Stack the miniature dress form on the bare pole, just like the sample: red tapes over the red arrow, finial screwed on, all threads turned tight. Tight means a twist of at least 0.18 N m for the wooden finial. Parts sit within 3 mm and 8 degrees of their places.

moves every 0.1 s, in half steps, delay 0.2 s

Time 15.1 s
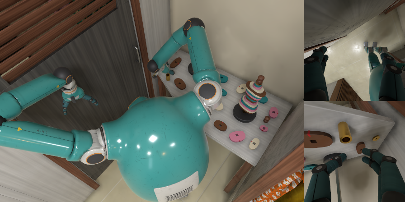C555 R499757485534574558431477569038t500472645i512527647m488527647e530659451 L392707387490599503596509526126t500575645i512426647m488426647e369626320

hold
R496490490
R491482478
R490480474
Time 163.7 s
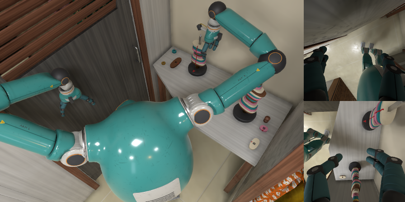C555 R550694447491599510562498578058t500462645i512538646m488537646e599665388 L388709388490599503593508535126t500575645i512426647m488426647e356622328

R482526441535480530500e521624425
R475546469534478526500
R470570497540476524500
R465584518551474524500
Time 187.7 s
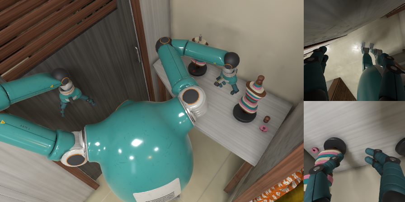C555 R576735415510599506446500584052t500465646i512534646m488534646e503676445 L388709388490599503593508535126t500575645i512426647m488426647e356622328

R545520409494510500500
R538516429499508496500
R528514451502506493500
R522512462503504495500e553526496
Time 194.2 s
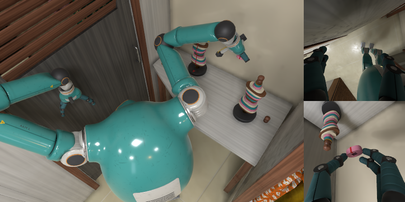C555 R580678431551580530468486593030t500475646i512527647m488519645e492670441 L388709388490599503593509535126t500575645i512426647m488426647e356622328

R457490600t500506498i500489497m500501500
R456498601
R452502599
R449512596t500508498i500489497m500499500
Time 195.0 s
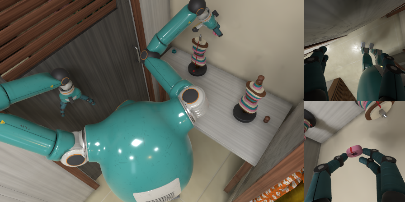C555 R559680473552580530468486594030t500476646i512527647m488518645e478683434 L388709388490599503593509535126t500575645i512426647m488426647e356622328

R455542585
R463548573m500499500
R473550557t500508497i500488497
R484534533
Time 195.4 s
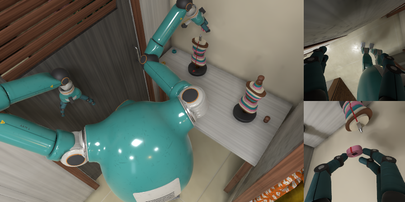C555 R549689491552580530468486594030t500476646i512527647m488518645e477689433 L388709388490599503593509535126t500575645i512426647m488426647e356622328

R495516512t500505499i500490498m500502501
Ri500491498
R500502500500498500500m500502500
hold
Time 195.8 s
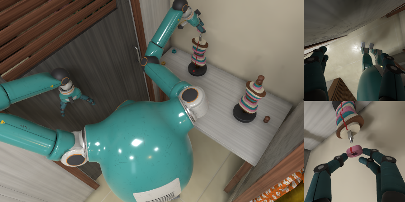C555 R547694495552580530468485593031t500475646i512527647m488519646e477691432 L388709388490599503593508535126t500575645i512426647m488426647e356622328

hold
hold
R501508499500502500500
R503520500500502497500
R503530500500502497500
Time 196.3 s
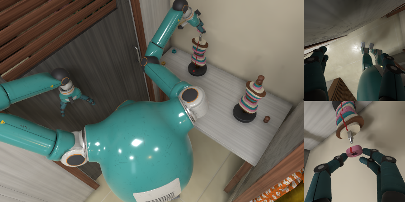C555 R547694495552580530467486593031t500475646i512527647m488520645e477692432 L388709388490599503593508535126t500575645i512426647m488426647e356622328

R501530499e492518491
R501524499e493512493
R500520500e495512494
R500520500
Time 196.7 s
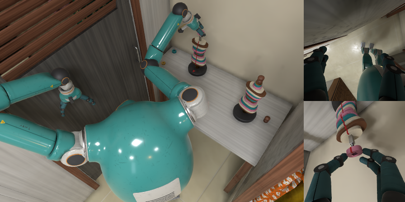C555 R548700495553579530468486594031t500475646i512527647m488520645e476696431 L388709388490599503593509535126t500575645i512426647m488426647e356622328

R500520500
R500518500
R500518500
R500524500
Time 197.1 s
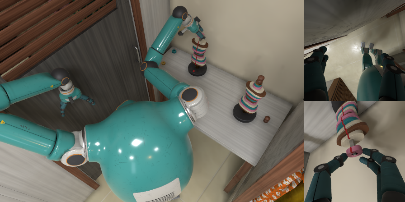C555 R548704495553579530468486594031t500475646i512527647m488520645e476698430 L388709388490599503593509535126t500575645i512426647m488426647e356622328

R500528500
R500524500
R500516500
hold
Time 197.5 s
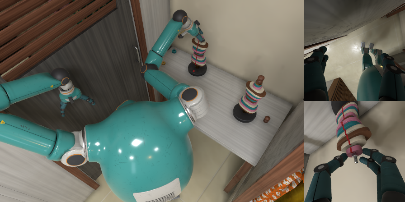C555 R548710495553579530468486594031t500475646i512527647m488520645e476702429 L388709388490599503593508535126t500575645i512426647m488426647e356622328

R500504500
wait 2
Rt500505499i500493499
R500500500t500502500i500498500
Rt500499500i500501500m500501500
R499496501t500497500i500502500m500502500
R493486498501500504500t500496500i500503500m500504500
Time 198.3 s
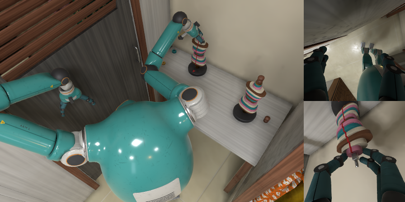C555 R548711495553579530468486594032t500475646i512528647m488520645e475702428 L388709388490599503593508535126t500575645i512426647m488426647e356622328

R486474494502498509500t500496500i500504500m500505500
R475466490504494513500t500491499i500508499m500512500
R464470489505492520500i500505499m500511501
R451486493504490529500t500495499
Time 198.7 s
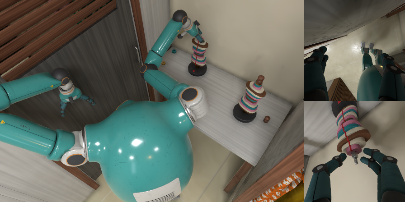C555 R545707494549581531468484593040t500471646i512531647m488524645e474698429 L388709388490599503593509535126t500575645i512426647m488426647e356622328

R439508498504488534500
R433530506502484541500
R431546513502482547500m500501500e493476498
R433554509499482547500
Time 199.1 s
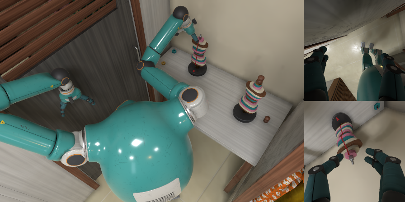C555 R533706493527589537465473590053t500464645i512535647m488534646e471693428 L388709388490599503593509535126t500575645i512426647m488426647e356622328

R433558503496484544500
R439560498494486538500
R448552496494488529500
R463540495495492521500e493494495
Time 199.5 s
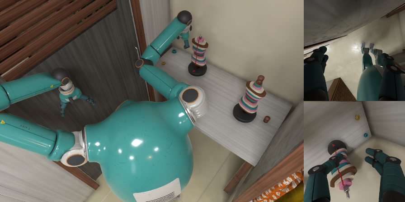C555 R518718495493593536465463586053t500464645i512535646m488534646e470691427 L388709388490599503593509535126t500575645i512426647m488426647e356622328

R475530496495496512500e490482495
R485514498e492486497
Re496496498
hold
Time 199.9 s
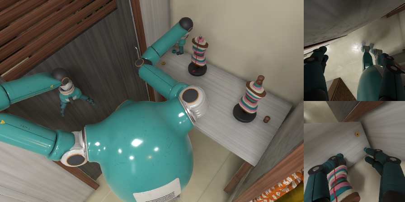C555 R510726494478592532465462586053t500464645i512535646m488534646e469689426 L388709388490599503593509535126t500575645i512426647m488426647e356622328

hold
B502497502
B508491508
B516483516
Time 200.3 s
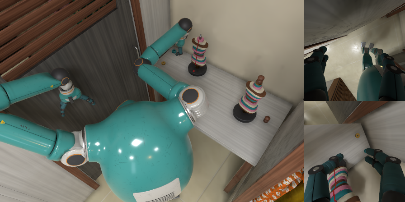C555 R510726493478592532465462586053t500464645i512535646m488534646e469689426 L388709388490599503593508535126t500575645i512426647m488426647e356622329

B522477521
B524476522
B520480518
B511488511
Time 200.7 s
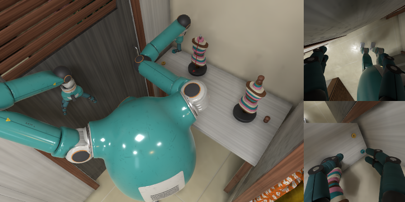C555 R508726504477592531461462584053t500464645i512535646m488534646e470689437 L391709393490599502591508540126t500575645i512426647m488426647e363622333

hold
hold
R499498496
hold
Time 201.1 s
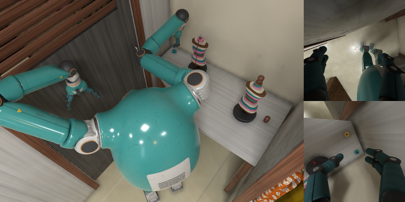C555 R506726511476592530459462583053t500464645i512535646m488534646e470689441 L393709396490599502590509542126t500575645i512426647m488426647e365622335

hold
hold
hold
hold
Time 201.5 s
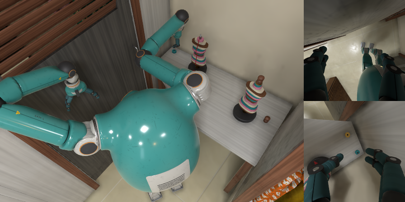C555 R506726511476592530459462583053t500464645i512535646m488534646e470689440 L393709396490599502590509542126t500575645i512426647m488426647e365622334

hold
hold
R501512513503494497500t500505500i500495500m500496500
R501524526506486492500
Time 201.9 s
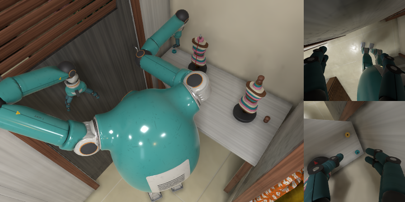C555 R506726511476592530459462583053t500464645i512535646m488534646e470689440 L393709396490599502590509542126t500575645i512426647m488426647e365622334

R504538537509476486500t500501500i500499500m500500501
R506548548514468480500t500505499i500496499m500495499
R510556556518458476500t500501500i500499500m500499500
R511558557524452473500t500507499i500495499m500494499
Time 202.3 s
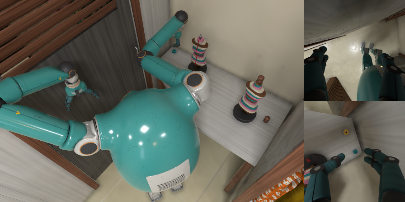C555 R506732517479592532445461574047t500468645i512532647m488532647e473695442 L393709396490599502590508542126t500575645i512426647m488426647e365622334

R512560556527450470500t500499500i500501500m500500501
R511560554529448472500i500500501e524548500
R511562554529448472500t500497501i500501501m500502500e528548502
R513564553530452473500e531552499
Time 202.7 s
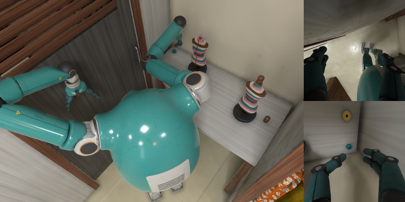C555 R509745529484590541417465543041t500471645i512529646m488529647e479705443 L393709396490599502590508542126t500575645i512426647m488426647e365622334

R510566544527458479500e531552496
R508560533522466483500e530544497
R507548520516476488500
R504538510512484492500
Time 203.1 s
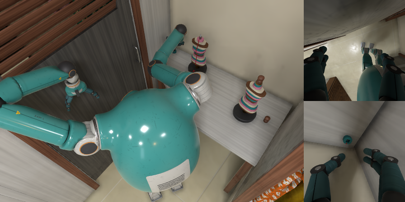C555 R511758540483583553403476507044t500469646i512530647m488530646e486715444 L393709396490599502590508542126t500575645i512426647m488426647e365622334

R501524504507490496500
R499512501503496497500
R500504500
hold
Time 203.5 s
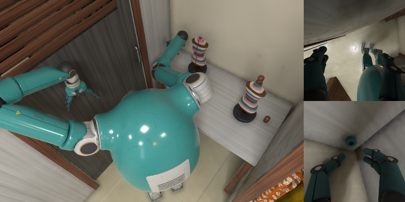C555 R511765542481580557402481494044t500469646i512530647m488530646e488719443 L393709396490599502590508542126t500575645i512426647m488426647e365622334

hold
hold
R500512500500498500500
R499524499
R501532499
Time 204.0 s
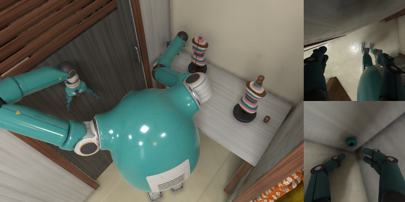C555 R511766542482580557402481494044t500469646i512530647m488530646e488720442 L393709396490599502590508542126t500575645i512426647m488426647e365622334

R500530500t500504500i500495500m500496500
R500524500t500512500i500488500m500488500
R500516500t500512500i500488500
R501510499t500502499i500498499m500499500
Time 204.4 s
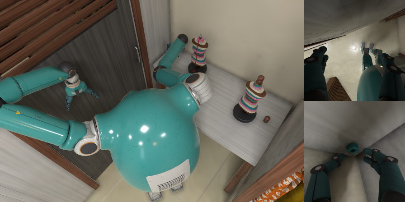C555 R511772542481580556402482493040t500471646i512528647m488529646e490723442 L393709396490599502590509542126t500575645i512426647m488426647e365622334

Rt500508497i500493497m500495498
R500506500t500515494i500486495m500490496
Rt500520492i500482494m500485495
hold
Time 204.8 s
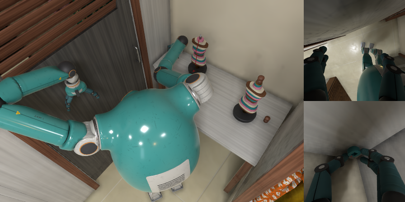C555 R511773542481580557402482494025t500479644i512522646m488520646e490723442 L393709396490599502590508542126t500575645i512426647m488426647e365622334

R499500499i500479493m500493498
R499484499504506502500t500515494e485492495
R497466497507514502500i500477492e469486490
R496450490510526505500t500509498i500480494m500503502
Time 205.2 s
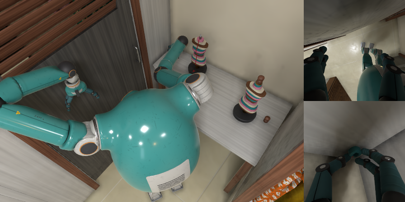C555 R511773542481580557402481494015t500483643i512524647m488507641e489723441 L393709396490599502590509542126t500575645i512426647m488426647e365622334

R494450478511538506500t500503500i500485496m500508503
R498462467510544505500i500484496m500507503
R502478460504544504500t500508497i500484495m500503501
R504496462500538503500t500512496i500484495m500498500
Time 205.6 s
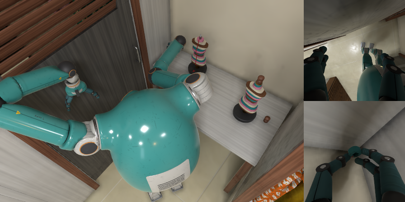C555 R511764539492575565404477514018t500481645i512523647m488511643e478720434 L393709396490599502590509542126t500575645i512426647m488426647e365622334

R499508469497532500500t500514494i500483494m500496498e468486473
R497512473494528500500t500512495i500484495m500498499e473486479
R500510476494526500500t500506498i500488497m500504501e474478486
R501514475494526500500t500505499e466444498
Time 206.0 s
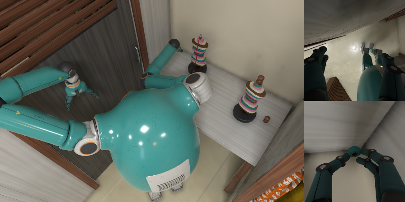C555 R512763531509575565411476539018t500481645i512522647m488510643e470718427 L393709396490599502590509542126t500575645i512426647m488426647e365622334

R497514479494524500500i500487496e467438502
R491518484494520500500t500508497i500486495m500499500e482460500
R495530488490520498500m500499500e496484504
R497526497492518497500t500507497i500489496m500501500e502492509
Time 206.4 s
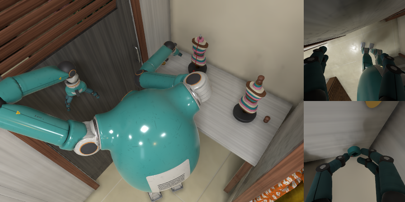C555 R512766526520578560420478555021t500480645i512522647m488514644e465708426 L393709396490599502590508542126t500575645i512426647m488426647e365622335

R500526500496512498500t500506498m500501500
R500524500497506500500i500488496
R500518500
R500510500500500500500
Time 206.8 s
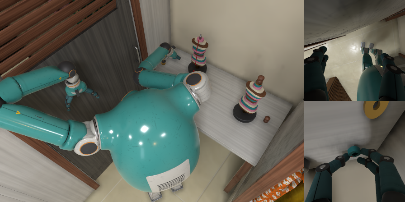C555 R511772525527580554426482565021t500480645i512522647m488514644e466708428 L393709396490599502590509542126t500575645i512426647m488426647e365622334

R500506500
hold
Rt500509497i500487496m500498500
Rt500511496i500485495m500497499
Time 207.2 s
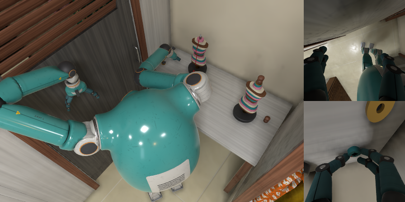C555 R511773525528580553426482565021t500480645i512522647m488514644e466709428 L393709396490599502590508542126t500575645i512426647m488426647e365622334

Ri500486496m500497499
Rt500504499i500494499m500499500
R499502499t500499500i500501500m500503500
Rt500497500i500502500m500505501
R500502500t500496500i500503499m500506500
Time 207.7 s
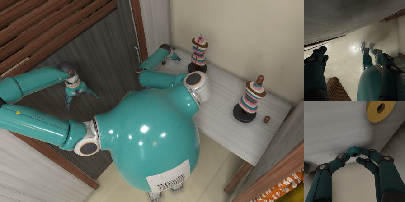C555 R511773525528580553426482565020t500481645i512523647m488512644e466709428 L393709396490599502590508542126t500575645i512426647m488426647e365622334

R500494500494492502500t500495501i500503500m500506501
R503486500487484506500t500489501i500507500m500511502
R504474502478474509500t500490501i500505500m500511502
R503468503471464510500t500497500i500500499m500506501
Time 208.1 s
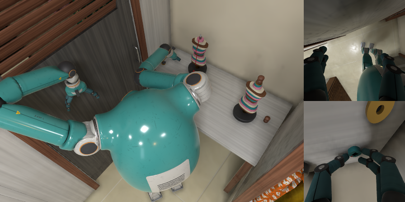C555 R511773525524582552424483563028t500477645i512526647m488518644e466708429 L392709396490599502590508542126t500575645i512426647m488426647e365622334

R504466504465456509500t500501500i500498500m500503501
R502468506461450508500t500502500i500498500m500501501
R500468506459450505500e554458564
R496470504462454502500m500501500
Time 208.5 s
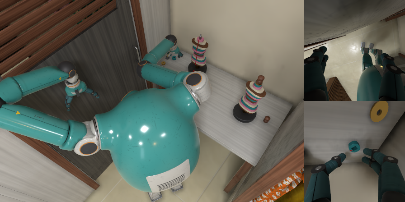C555 R511766525506593536410490542039t500471645i512528646m488526646e474701441 L393709396490599502590508542126t500575645i512426647m488426647e365622334

R496478501473470500500
R499494499487488501500
hold
R500500500500500500500
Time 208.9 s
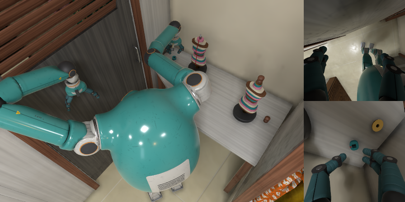C555 R510761525498599514402496517039t500472645i512528647m488527647e482696449 L393709396490599502590508542126t500575645i512426647m488426647e365622334

R500506500494492500500
R500514503487482498500
R501518504483478496500
R501518501483480496500
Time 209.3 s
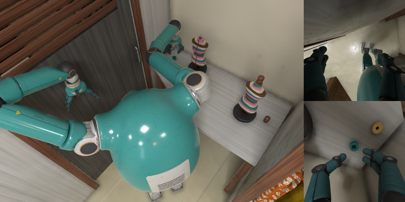C555 R510762525498599511401496513039t500472645i512528647m488528647e484696451 L392709396490599502590508542126t500575645i512426647m488426647e365622334

R500512500487486498500
R500508500493492498500
hold
R500502500
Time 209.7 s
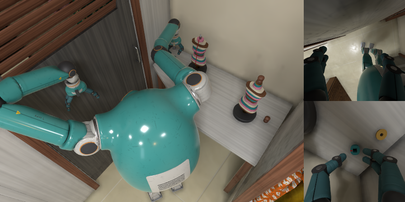C555 R511765525500600500400500500039t500472645i512528647m488528647e490697454 L393709396490599502590508542126t500575645i512426647m488426647e365622334

hold
hold
R500500500500502500500
R499504501500506500500
R499514501500506500500
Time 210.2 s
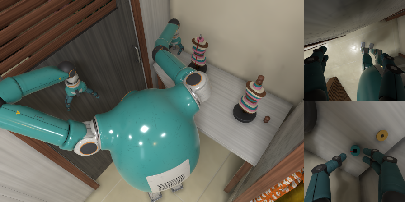C555 R511766525500600500400500500039t500472645i512528647m488528647e491697454 L393709396490599502590508542126t500575645i512426647m488426647e365622334

R499524501500506500500
R499528499500504500500
R499530499t500504500i500496500m500496500
R500524500500502500500t500512500i500488500m500488500
